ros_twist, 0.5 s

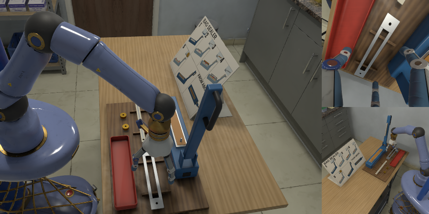R 542 -12 88, 0 0 -100, 92 38 0, 126, tips 0 -70 149, 62 36 149, -62 36 149. Base. Camera 619 -518 818, -11 72 -68, 97 21 7

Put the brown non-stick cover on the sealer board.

twist: {linear: {x: 0.000, y: 0.001, z: 0.001}, angular: {x: 0.00, y: 0.00, z: 0.00}}
gripper: {position: 0.142}
thumb: {thumb_x: 0.000, thumb_y: 0.003, thumb_z: -0.002}
index: {index_x: -0.002, index_y: -0.001, index_z: 0.000}
middle: {middle_x: 0.003, middle_y: -0.002, middle_z: -0.001}
cmd_vel: {linear: {x: 0.000, y: 0.000}, angular: {z: 0.000}}
